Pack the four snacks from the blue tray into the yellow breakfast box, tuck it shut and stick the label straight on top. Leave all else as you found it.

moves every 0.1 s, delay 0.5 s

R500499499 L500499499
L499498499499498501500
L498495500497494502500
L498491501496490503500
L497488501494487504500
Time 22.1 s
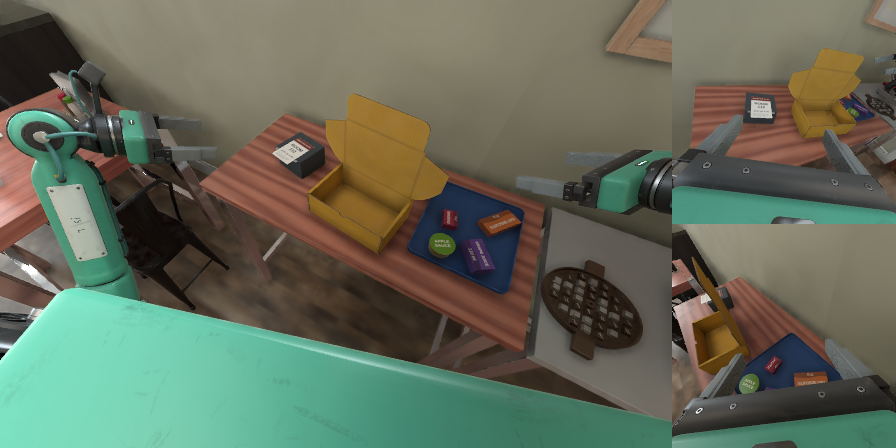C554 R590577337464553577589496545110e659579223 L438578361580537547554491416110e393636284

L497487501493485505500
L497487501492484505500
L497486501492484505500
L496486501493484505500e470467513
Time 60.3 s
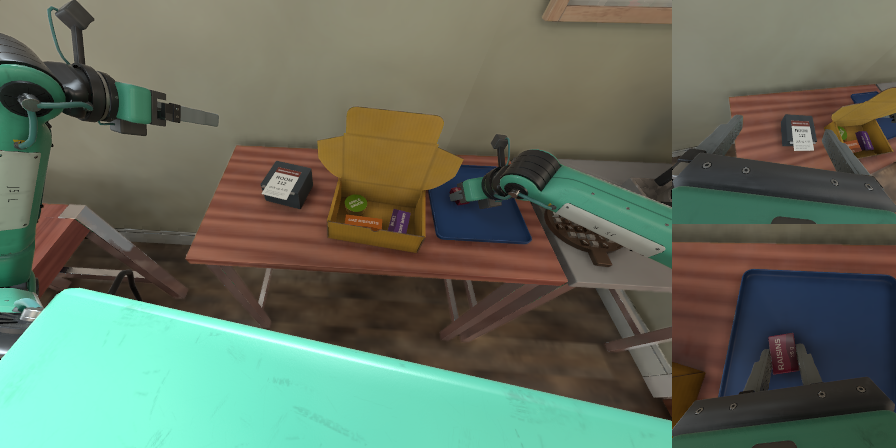C554 R582630369488584552598500522033e649576270 L435568362544561566588487454110e360601286

R500469492500501500500
R500464480500503500500
R500466467501506500500
R499474455500508500500e512488478
R494480451500509500500e510488481
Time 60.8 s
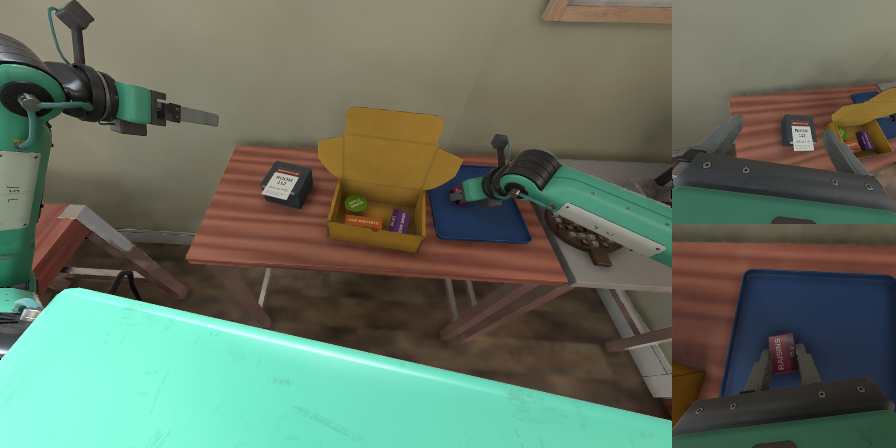C554 R582629369488584552598500522032e649575270 L435568362544561566588487454110e360601286

R486482453500511500500
R473486464499512500500
R460490480499512499500
R450495495500511499500
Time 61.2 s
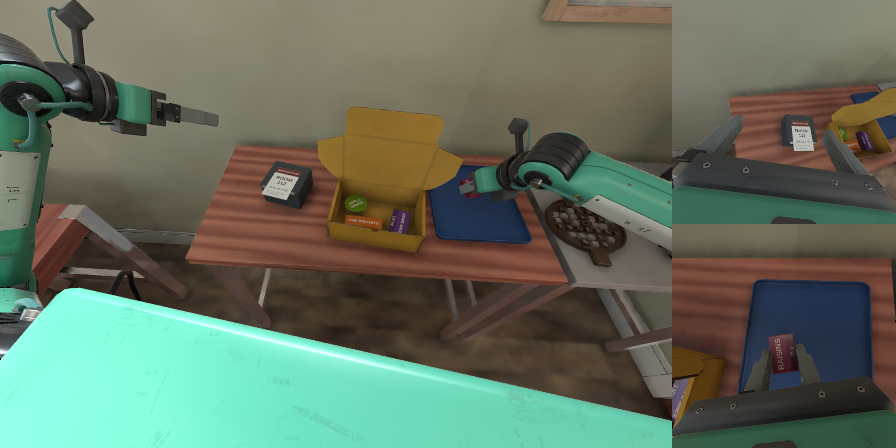C554 R582615361491584553599500517032e653570266 L435568362544561566588487454110e360601286

R447498504500510500500
R447499508500510500500e455507562
R448499509500509500500
R448498510501509500500
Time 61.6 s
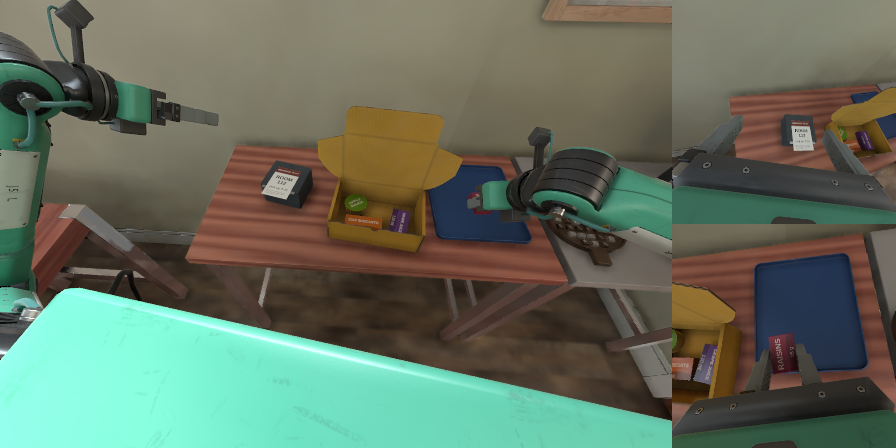C554 R576607343499584554600500502032e655567263 L435567362544561566588487454110e360601287

R448499510501509500500e447497547
R453499508501508500500e450478541
R462499506500506500500e460467531
R476499504500504500500e473474519
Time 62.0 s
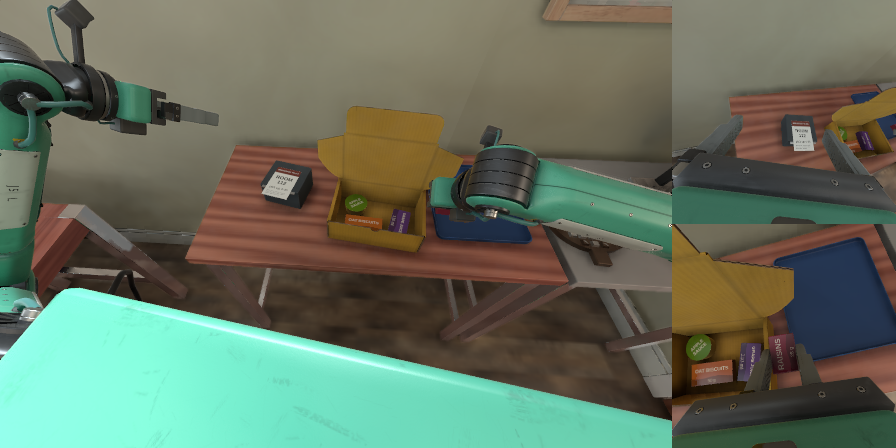C554 R554606343508584553599500486032e639571288 L435567362544561566588487454110e360601286

R491499501e489489507
R499499499500500501500e498498501
hold
hold
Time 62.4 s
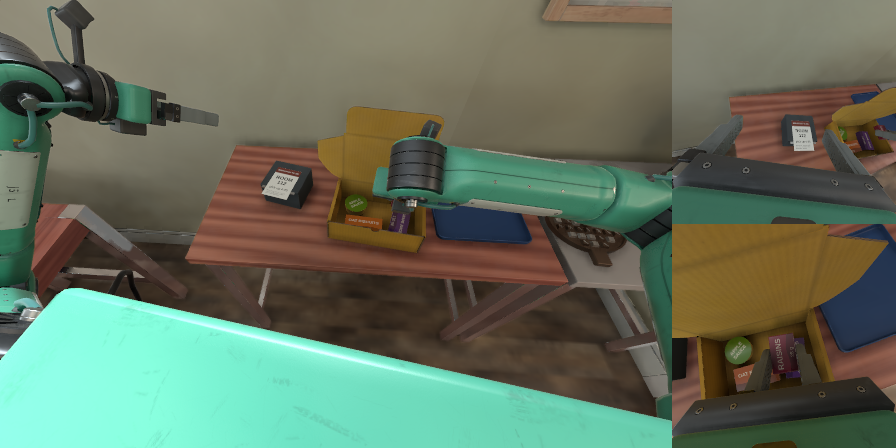C554 R532606347515584552596500473032e616568308 L435567362544561566588487454110e360601286

R502506507
R504515515
R505525518
R505533516
